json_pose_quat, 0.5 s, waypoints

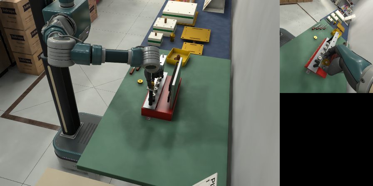R 535 -230 195, 1 -2 -100, -7 100 -2, 21, tips 13 28 124, 24 60 124, 7 67 125, -10 43 56, -22 42 51. Base. Camera 733 -1131 918, -20 74 -65, 96 27 1
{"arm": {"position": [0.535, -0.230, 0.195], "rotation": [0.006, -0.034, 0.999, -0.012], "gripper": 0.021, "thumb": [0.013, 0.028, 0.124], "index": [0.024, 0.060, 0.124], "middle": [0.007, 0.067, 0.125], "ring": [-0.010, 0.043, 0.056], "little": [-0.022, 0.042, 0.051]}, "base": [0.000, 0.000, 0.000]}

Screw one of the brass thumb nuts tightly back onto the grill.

{"arm": {"position": [0.537, -0.228, 0.207], "rotation": [0.008, -0.044, 0.999, -0.016], "gripper": 0.034, "thumb": [0.013, 0.019, 0.123], "index": [0.024, 0.070, 0.125], "middle": [0.007, 0.076, 0.125], "ring": [-0.010, 0.042, 0.058], "little": [-0.022, 0.041, 0.053]}, "base": [0.000, 0.000, 0.001]}
